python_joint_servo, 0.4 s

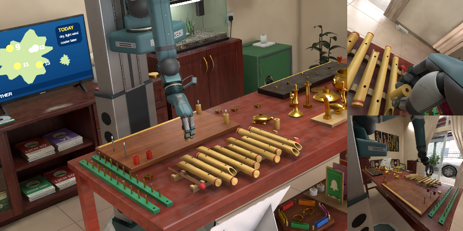R joints 36 54 113 -24 1, 496 -301 910, 1 0 -100, 80 -60 0, 14, tips 15 30 124, 25 58 126, 7 59 125. Torso joints 801. Base. Camera 1455 -1447 1551, -62 70 -36, 77 63 -10
arm.servo_j([0.633, 0.942, 1.966, -0.416, 0.011])
arm.gripper.move(0.014)
arm.move_thumb(0.015, 0.030, 0.124)
arm.move_index(0.025, 0.058, 0.126)
arm.move_middle(0.007, 0.059, 0.125)
torso.move(0.801)
base.move(0.000, 0.000, 0.000)

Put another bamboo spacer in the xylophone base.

arm.servo_j([0.826, 0.905, 2.113, -0.526, 0.004])
arm.gripper.move(0.000)
arm.move_thumb(0.018, 0.044, 0.120)
arm.move_index(0.023, 0.051, 0.123)
arm.move_middle(0.006, 0.054, 0.122)
